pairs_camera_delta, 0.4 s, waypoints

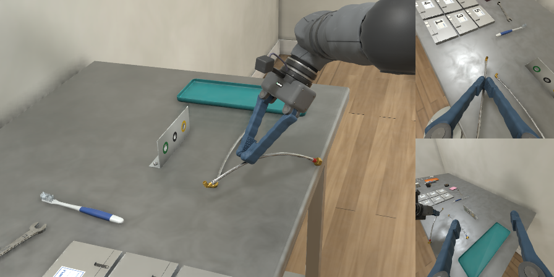R 157 -364 1287, -83 54 -9, -45 -58 68, 124. L 73 29 1054, -52 84 14, -46 -42 78, 0. Camera 1495, -5 -87 -50

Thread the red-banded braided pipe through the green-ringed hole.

R: position x=+0 y=+0 z=+0 | L: position x=-24 y=-23 z=+28 rotation rx=+2.4 ry=+18.2 rz=+7.2 grip=+1
